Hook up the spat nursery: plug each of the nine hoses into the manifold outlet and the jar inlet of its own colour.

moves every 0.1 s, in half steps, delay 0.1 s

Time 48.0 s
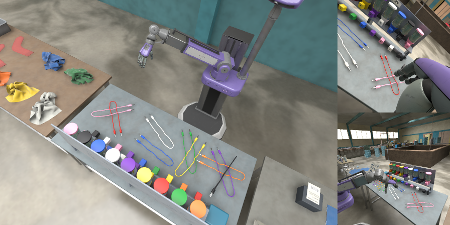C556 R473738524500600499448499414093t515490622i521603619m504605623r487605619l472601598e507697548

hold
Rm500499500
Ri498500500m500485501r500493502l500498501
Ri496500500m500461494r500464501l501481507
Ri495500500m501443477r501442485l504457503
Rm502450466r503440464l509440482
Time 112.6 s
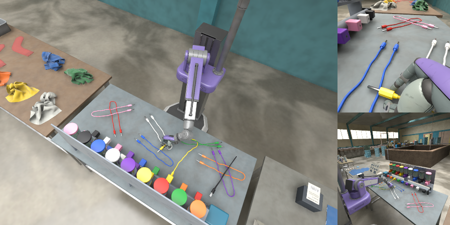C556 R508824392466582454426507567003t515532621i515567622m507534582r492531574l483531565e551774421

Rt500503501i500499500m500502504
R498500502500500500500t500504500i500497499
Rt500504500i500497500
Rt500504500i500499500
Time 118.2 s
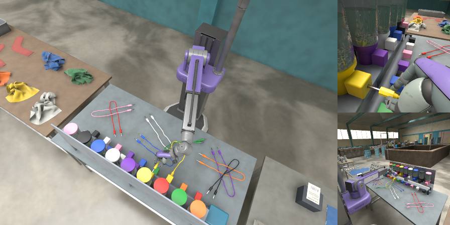C556 R499789345472584453414500551000t515540622i515564623m507533570r492529563l483531556e543746382

hold
hold
R498496500500502500500t503518492i503482495l501500501
R497496494500504500500t503519491i503480495
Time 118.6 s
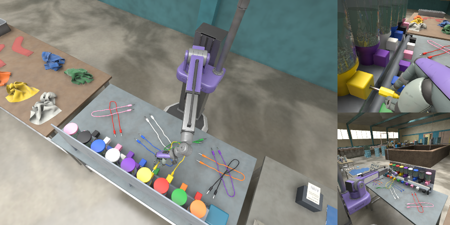C556 R499789345472584453414500551000t515540622i515564623m507533570r492529563l483531556e542746382

R495498490500510500500
R495498488500512500500
R495498486500514500500t505523488i504476492
R493498483498514500500t506527485i505472490
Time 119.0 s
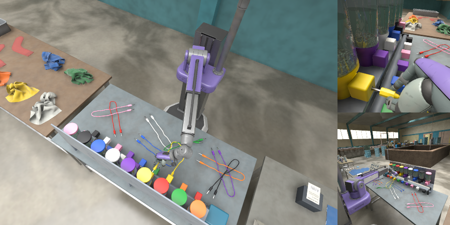C556 R498789343469584455418500557000t513540621i515564622m507533570r493529563l483531556e542746378

R493498483498512500500t508530483i506467487
R495498484500510500500t509532481i507462484
R497498490500502500500t512534477i509458480
R498498498500494500500t512535476i509456479
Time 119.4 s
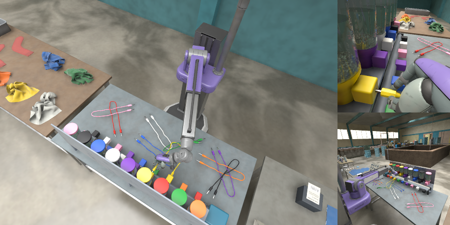C556 R497789341465584458423500564000t511543620i516565623m507533570r493529563l483531556e542746372

R500496506498486500500i509456478
R501496510498482500500
R501496510
R501496508500494500500
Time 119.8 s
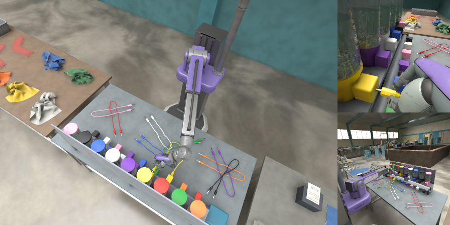C556 R497789341469584455417500556000t513543620i515565623m507533570r493529563l483531556e541746375

hold
hold
Rt510533478i508460482
R501496506498500502500t509526485i506468488
R501496506500500500500t508519491i504477493
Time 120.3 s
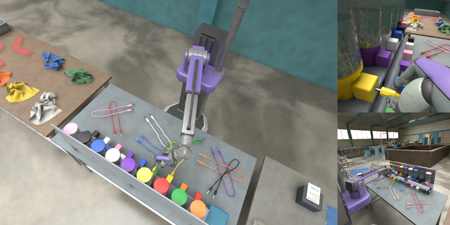C556 R497789342470584454417500555000t514542621i516565623m507533570r493529563l483531556e541746377

Rt507512495i502485496
R501496510t506509497i501488498
R499498514500498500500t505506498i499491498
R498498520500496500500t503505498i500493499m500500501
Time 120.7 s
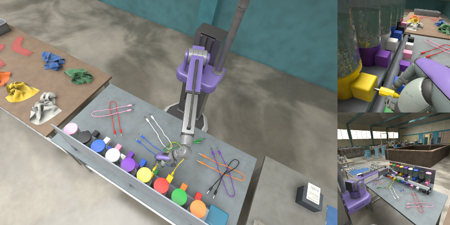C556 R498789342470584454416500555000t516540622i516565623m507533570r493529563l483531556e542746377

R498498522500492500500t501505498i500496499m500500502r499501500l500500503
R498498520500492500500t498506498i500498500m500500504r499501502l500500504
R499500516500492500500t497505498m500501505r499501503l500500505
R499500512t497504498i500499500m500501506r500500504l501501505
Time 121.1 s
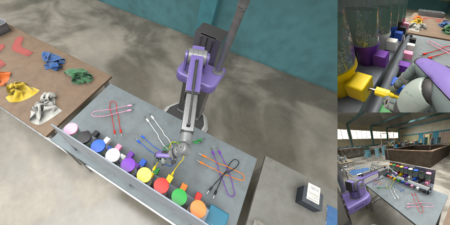C556 R498789345472584453414500550000t518539622i516564622m507533573r492529566l483531558e541746382

R497500508498498500500m500501505r500500503l501501505
Rt499504499i500499500m500501504r500500503l501501505
Rm500501504
Rt499503500r500500502l500500503
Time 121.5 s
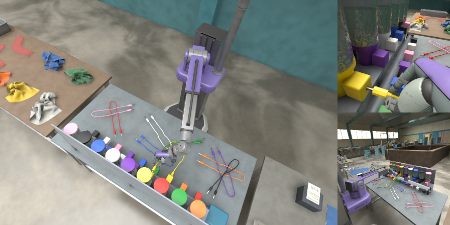C556 R498790346473583452413500549000t516540622i516562622m507534578r492530571l483531563e541746384

Rt500504499m499500503
Rl500500502
Rm500500503
Rr499501500l500501502
Rm500501502
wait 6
Rm500500501
Rt499505499i500498500r500499500
R498498498t501514495i502490498r500499499l501500500
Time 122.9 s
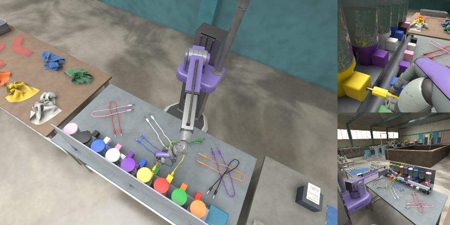C556 R498790346473583452413500549000t516540622i516562622m506535582r491531574l482532566e541746384

R497498494502500500500t502523489i503480493m500499498r500499496l501500498
R495500490t504531484i505473489m500499496l501500496
R495500490t504531484i505473489m501499496r500499496l502500496
R495500486m501499496r500499496l501500496
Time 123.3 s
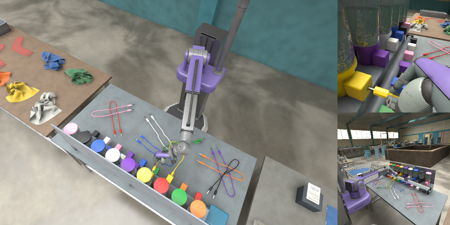C556 R498790346473584453413500549000t514542622i516559622m506535580r491530572l482532563e541746383

R496500482m501499496r500499496l501500496
R496502480i505472488m500499496r500499496l500500496
R496504478m500499496r500500496
R494504477
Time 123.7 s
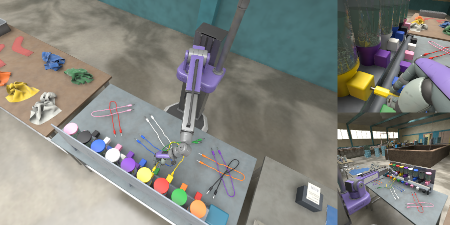C556 R498789344472584453413499550000t513543622i516560622m506536578r492528567l483531558e541746381

R492504475t506529484m500499496r500500497
R488504477498498500500
R486504477
R487502483
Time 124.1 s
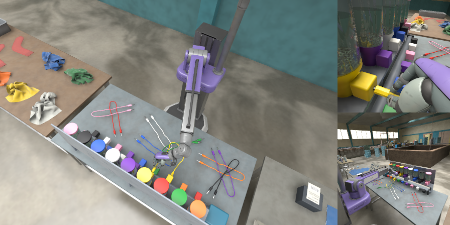C556 R497789343472584453414499550000t513544621i516561622m506536576r492528565l483531557e541747379

R488500481m501499497r500501498
R490500481
hold
R491502483
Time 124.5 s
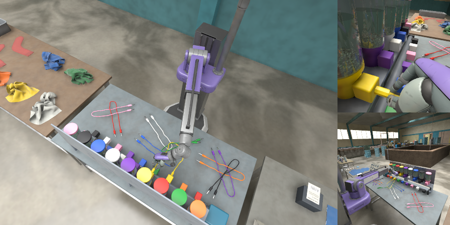C556 R497789342472584453414500551000t513544621i516561622m507536574r492529564l483531557e540746378

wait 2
R495502494500498500500t506526485i505472489m500499499r500500499
Rt504513493i503483495m500499503r500500503l501499504
R496500498498496500500t502494499i500498500m500500509r499501511l500500509
R499496508t502485501i499506501m500501508r499501508
R504486518t502484501i499507501
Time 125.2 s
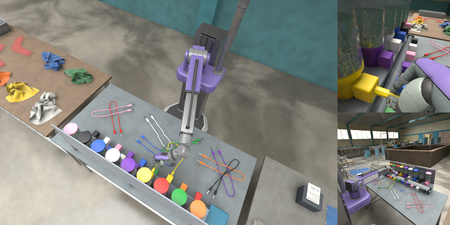C556 R496789342472584453414500550000t513542621i516561622m507535577r492529569l483531560e540746379

R510472529i499508501m499501506r500501503l500500502
R508460543500490500500t500496500i500503500r500501503l500501502
R504458552500480500500i500501500r500501503l500501502
R495470566500462498500i500499500r500501503l500501505
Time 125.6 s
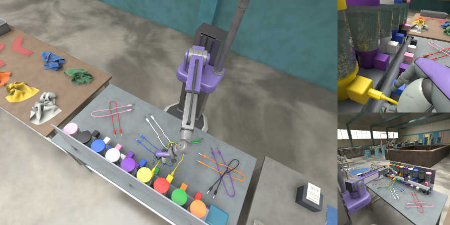C556 R498785347474584452412500548010t515527622i515568623m506536586r491530575l482531566e541742385

R486484575498446498500t500501500
R477496586498432496500r500500501l500501502
R474504590500426496500l500500501
R474508590500424498500l500500501
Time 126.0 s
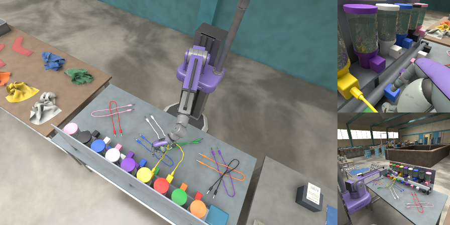C556 R497781360493584446401502516009t515528622i515567623m506536587r491531579l482532570e534738411

R472512590498424498500
R473514586498426496500
R471514584500426496500
R473516584500424496500
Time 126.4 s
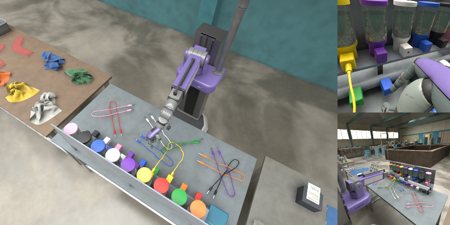C556 R493784378522584450406503465009t515528622i515567623m506536587r491531579l482532570e518740438

R473520584500424496500
R475522582500422496500
R477522580502422498500
R477526582502420498500
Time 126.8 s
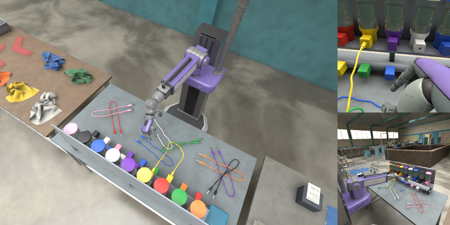C556 R489788395545583467436505424009t515528622i515567623m506536587r491531579l482532570e498743454

R477532582502422496500
R479536579502426496500
R482536569504432496500
R488528553504448496500
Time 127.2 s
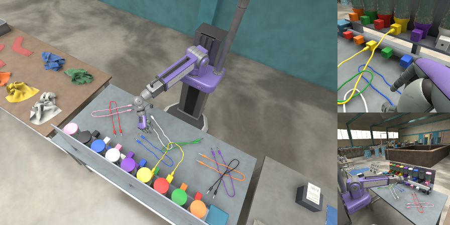C556 R485794412555583494481505402009t515528622i515567623m506536587r491531579l482532570e479748459

R491520537504464498500
R496510520504480498500
hold
hold
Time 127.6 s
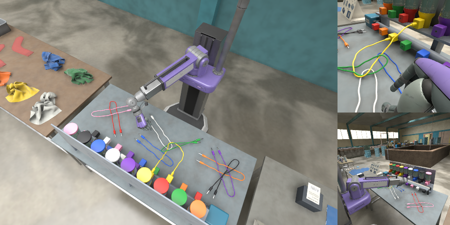C556 R483798420555583510508506401009t515528622i515567623m506536587r491531579l482532570e470752458

R500498502500500500500
hold
hold
hold
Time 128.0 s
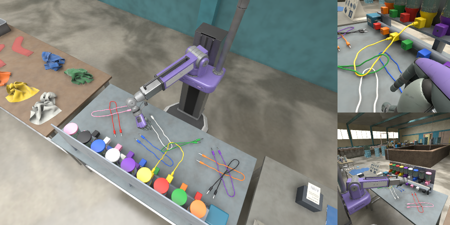C556 R483798420555583511509507401009t515528622i515567623m506536587r491531579l482532570e469752458

hold
R502500500
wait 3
B499502500
B497508500
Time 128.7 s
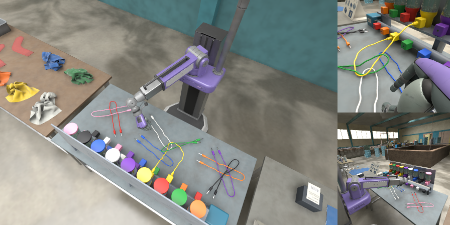C556 R483799420555583511509507401009t515528622i515567623m506536587r491531579l482532570e470752458

B494518500
B490528500
B487537500
B484545500
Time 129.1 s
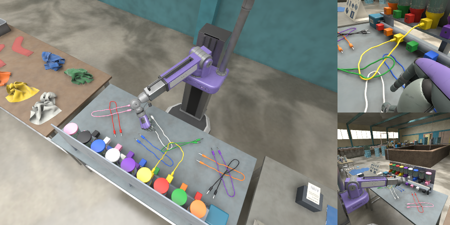C556 R493799418555583511509507401009t515528622i515567623m506536587r491531579l482532570e477752456

B482552500
B481556500
B480559500
B479561500
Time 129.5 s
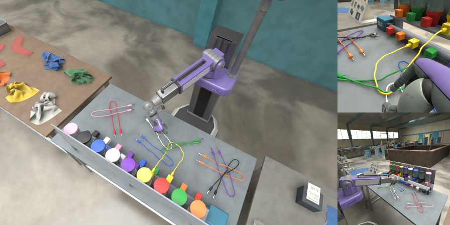C556 R516799413555583511509507401009t515528622i515567623m506536587r491531579l482532570e499752452

B479560500
B480557500
B481554500
B483548500
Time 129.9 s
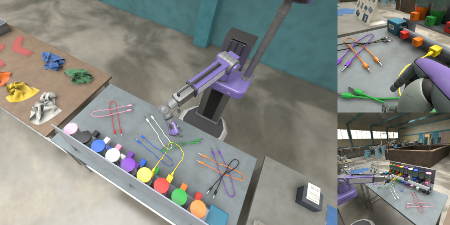C556 R543798408555583511509507401009t515528622i515567623m506536587r491531579l482532570e526752446

B486540500
B489532500
B492523500
B495513500
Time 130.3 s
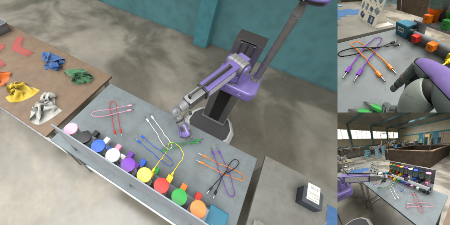C556 R560798404555583511509507401009t515528622i515567623m506536587r491531579l482532570e544752442

hold
hold
hold
hold
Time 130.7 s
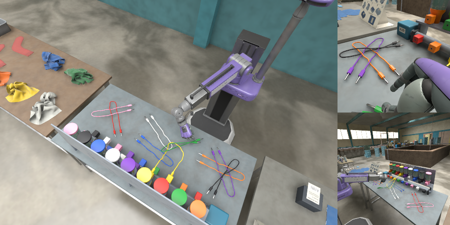C556 R561799404555583511509507401009t515528622i515567623m506536587r491531579l482532570e548752441

hold
hold
R496512500
R492526499500502500500
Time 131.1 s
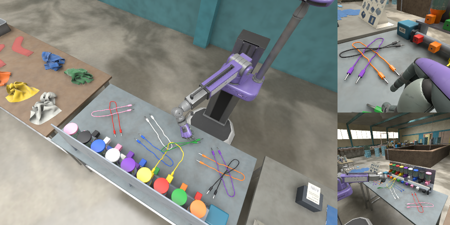C556 R562799404555583511509507401009t515528622i515567623m506536587r491531579l482532570e548752441

R488544499500504500500
R484552499500506500500
R484550499500506500500
R488538499
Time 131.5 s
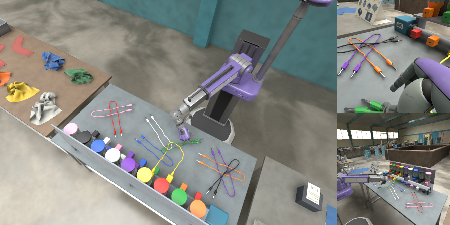C556 R559807403556582509506507400009t515528622i515567623m506536587r491531579l482532570e546759441

R494520501
hold
hold
hold
R510492499
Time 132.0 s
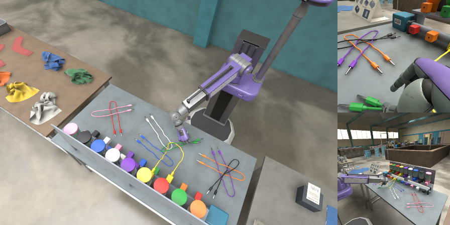C556 R558811403556583509505507400009t515528622i515567623m506536587r491531579l482532570e545763441

R524486500500502500500
R542480499
R556482499
R567500496
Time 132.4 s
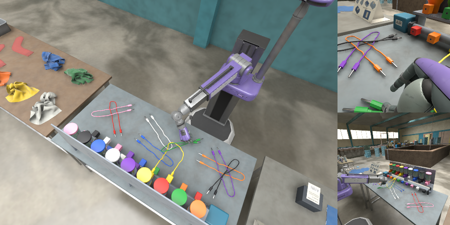C556 R562809403556583508504507400009t515528622i515567623m506536587r491531579l482532570e549761442

R569522496
R558546497
R546556498
R530554499
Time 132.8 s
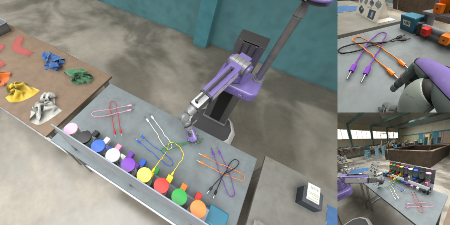C556 R575813402556583508504507400009t515528622i515567623m506536587r491531579l482532570e560764441

R514544499500500502500
R500530502
R494520503
R492512505
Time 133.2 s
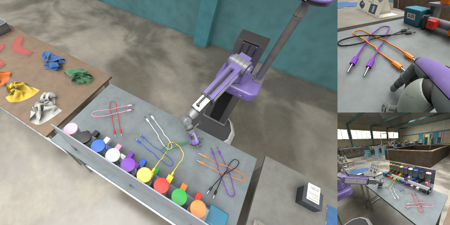C556 R579822401555583508504507400009t515528622i515567623m506536587r491531579l482532570e564772441

R491506507
R491502513
R491502515
R491502515500500500500
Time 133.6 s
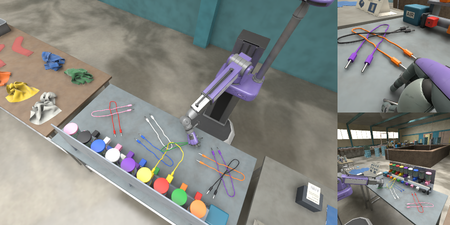C556 R577824403555583508504507400009t515528622i515568623m506536587r491531579l482532570e562773442

R491502513
R487502509
R486502505t499499500i499499500
R482502502
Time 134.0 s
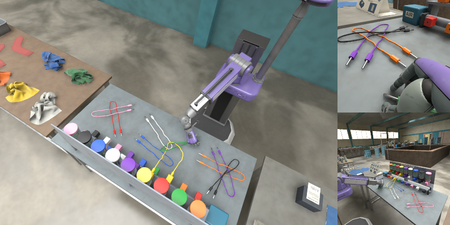C556 R575824405556583508504507400009t516528622i516568623m506536587r491531579l482532570e561773444

R482502501
R480502498
R482502497
R482502497i498502500
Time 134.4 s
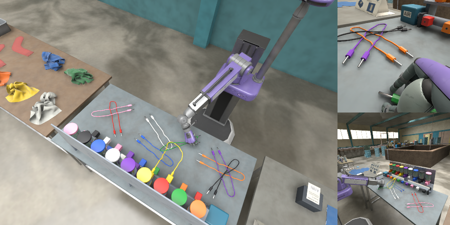C556 R572824405556583508504507400008t515528622i516566623m506536587r491531579l482532570e558773444

R484502499i498503500
R488502499
R492502499i498504500
hold
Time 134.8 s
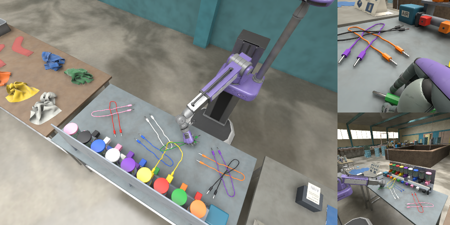C556 R569824404556583508504507400008t515527622i515565623m506536587r491531579l482532570e555774443

hold
Ri498505500
hold
Ri498505500
R498502500t500504500i500498500
R498502498500500498500t500506500i500496500
R498500498
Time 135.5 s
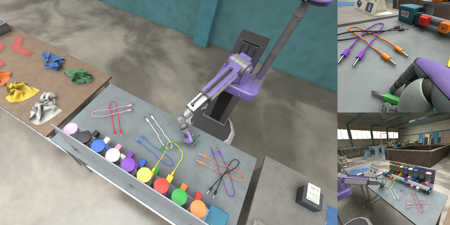C556 R569824404556583508504507400006t515529622i515565623m506536587r491531579l482532570e555774443

R500500500500500500500t500505500i501495499
R500500500t500505500i501495499
hold
Rt501508497i501494499m500500499r500500498l500500499
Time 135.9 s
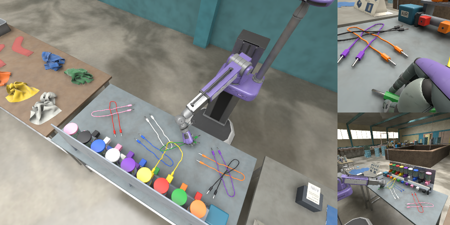C556 R568824404556583508504507400000t515533623i516561622m506536587r491531579l482532570e554774442

Rt501517493i502486496m501498496r500499496l501499497
Rt502520491i503481494l502499496
Rt500510496i501488497m500498496r500499496l502499496
R500498502500502498500t500507497i501491498m500498496r500499496l502500496
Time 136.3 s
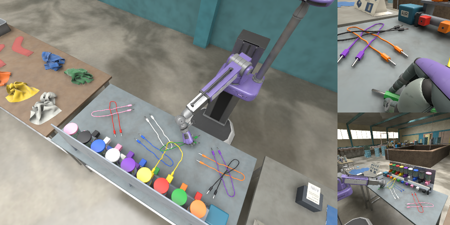C556 R568824404556583508504507400000t516536622i516560622m507534583r491530576l483531567e554774442

Rm500498496r500499496l501499496
Rt501509496i501492498m500499496r500499496l501499496
Ri501493498m500499496r500499496l500499496
Rm500499496r500499496
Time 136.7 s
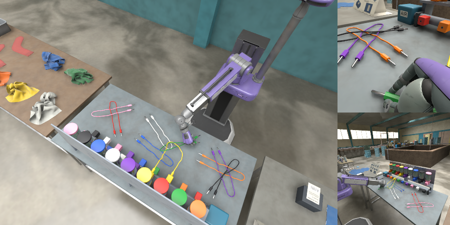C556 R568824404557582508504507400000t515534621i516559622m506533578r492529572l484530562e554774443

R500498500t501511496i501490497m500499496r500499496
R500490500t501514495i502486496m500499496r500499496l500501498
R500480500i502485496r500500496
R498466500500504500500m500500497
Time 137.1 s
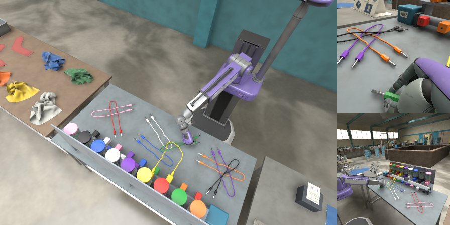C556 R568823404557582508504507400000t515535621i516560622m507531574r492528567l483530558e554773442

R494454498500514500500r500500497l501501499
R487448493498530500500
R479448488498544502500t502515494i502487496m500501498r500500497
R471450482498560502500t503517493i503485495
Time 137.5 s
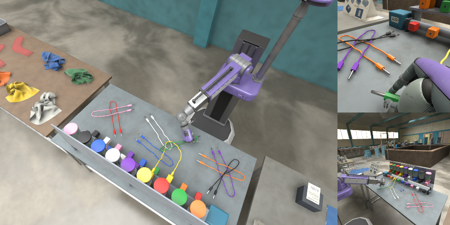C556 R567815402557582500490506401000t515535621i516559622m507532571r492528565l484531556e556767445

R468454477498570502500t503521491i503481493r500501498l500500501
R466456475496574502500t504523489i504477491
R464456475496574502500t504526487i505473489
R464458473498576504500t505529485i506470487
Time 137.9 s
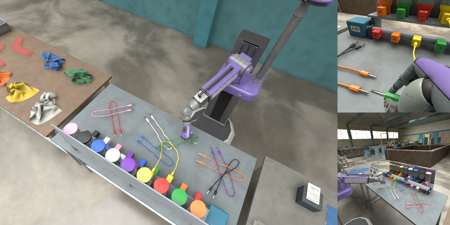C556 R560805397550582473446505416000t515536621i516559622m507533570r492529564l483531556e564758450

R464458471500576504500t505532483i506467484
R462454473500578504500t505531483
R458448476498576504500
R447442492498576506500i506467484
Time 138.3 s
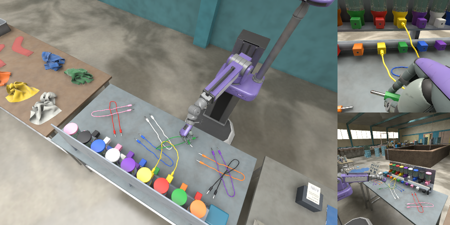C556 R551797391529583453412505453000t515536621i517559622m507533570r492529564l483531556e575751449

R437440509498574506500
R425442534500576506500
R415448555500576504500
R410456571500572504500
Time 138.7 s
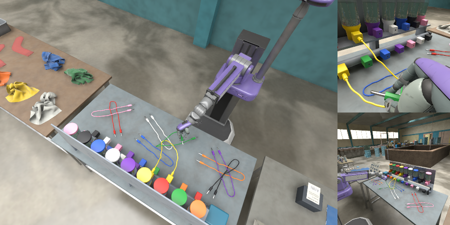C556 R537786394501583444400502502000t514536621i516559622m507533570r492529564l483531556e581743444

R409466579502566504500
R413476577502556504500
R422482570502544504500
R440488551502528502500t507531483
